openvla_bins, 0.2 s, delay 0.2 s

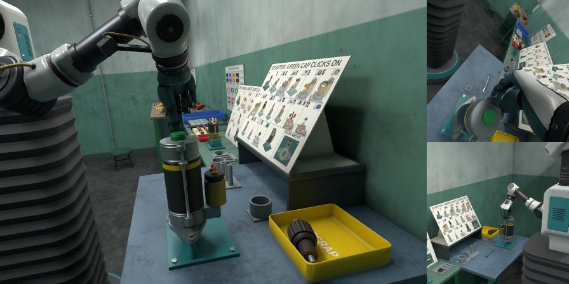R -80 -30 569, 14 96 23, -13 -21 97, 1, tips 14 38 124, 23 54 125, 6 55 126, -10 40 63, -21 39 57. Base. Camera 361, -7 -96 -25

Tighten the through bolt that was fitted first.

127 128 128 136 191 142 0 128 128 128 128 128 128 128 128 128 128 128 127 128 128 127 128 128 128
